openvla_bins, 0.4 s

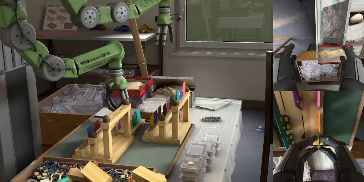R -85 76 1753, 3 96 27, -95 -6 31, 3, tips 18 -10 146, 18 9 147, -18 10 146, -18 -10 146. L 147 -256 2099, 3 96 27, -35 26 -90, 126, tips 18 74 147, 18 -74 147, -18 -74 147, -18 74 147. Base. Camera 621, -3 -96 -27

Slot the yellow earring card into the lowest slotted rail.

128 117 125 128 128 128 0 128 129 128 128 125 127 128 126 128 128 130 127 128 128 128 128 128 128 255 128 128 128 128 128 128 128 128 128 128 128 128 128 128 128
